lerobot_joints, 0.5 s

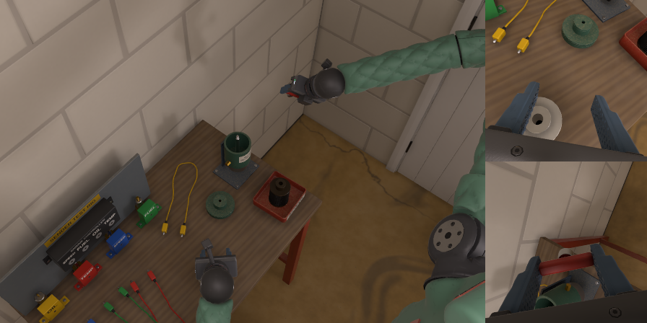R joints 34 108 -54 121 -126 45 -57, 576 -738 286, 53 -31 -79, -85 -21 -48, 55. L joints 46 20 -67 112 -135 63 10, 653 -209 150, 26 -64 -72, -93 -38 0, 60. Torso joints 795. Camera 424 311 1584, 15 -50 -85, -95 -30 1
{"right_j1.pos": 33.8, "right_j2.pos": 108.4, "right_j3.pos": -54.1, "right_j4.pos": 120.8, "right_j5.pos": -125.6, "right_j6.pos": 45.5, "right_j7.pos": -57.3, "right_grip.pos": 50, "left_j1.pos": 46.5, "left_j2.pos": 20.0, "left_j3.pos": -67.2, "left_j4.pos": 111.6, "left_j5.pos": -134.8, "left_j6.pos": 63.5, "left_j7.pos": 10.2, "left_grip.pos": 55, "t1.pos": 795.4}

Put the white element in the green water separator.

{"right_j1.pos": 33.7, "right_j2.pos": 108.4, "right_j3.pos": -54.2, "right_j4.pos": 120.7, "right_j5.pos": -125.6, "right_j6.pos": 45.4, "right_j7.pos": -57.4, "right_grip.pos": 41, "left_j1.pos": 45.8, "left_j2.pos": 23.2, "left_j3.pos": -65.7, "left_j4.pos": 112.6, "left_j5.pos": -134.5, "left_j6.pos": 63.0, "left_j7.pos": 10.5, "left_grip.pos": 55, "t1.pos": 795.4}
